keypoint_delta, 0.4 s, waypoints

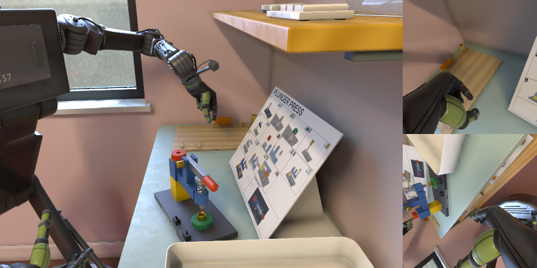R -269 402 497, 6 -17 98, 44 89 13, 96, tips 15 -12 123, 21 106 124, 4 106 125, -13 107 122, -28 104 102. L 25 355 1043, 16 96 -21, -47 -12 -88, 10, tips 15 -30 124, 15 -65 125, 7 -44 74, -10 -40 66, -21 -39 60. Base. Camera 504, -1 37 93, 100 3 0

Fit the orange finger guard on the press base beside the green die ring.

R500500500500500500500500501 L539516628502507524490503538t500501500i500499500m500500500r500500500l500500500 B500500500
